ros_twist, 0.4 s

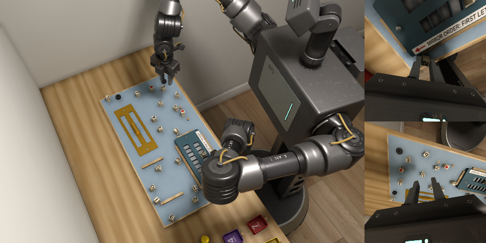R 422 -330 991, 0 0 -100, -58 81 0, 31. L 292 86 858, 0 0 -100, -57 -82 0, 22. Base. Camera 655 539 2061, -18 -51 -84, -94 34 -1

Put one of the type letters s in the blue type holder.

right_twist: {linear: {x: 0.000, y: 0.000, z: 0.000}, angular: {x: 0.00, y: 0.00, z: 0.00}}
right_gripper: {position: 0.031}
left_twist: {linear: {x: 0.000, y: 0.000, z: -0.004}, angular: {x: 0.00, y: 0.00, z: 0.00}}
left_gripper: {position: 0.000}
cmd_vel: {linear: {x: 0.000, y: 0.000}, angular: {z: 0.000}}
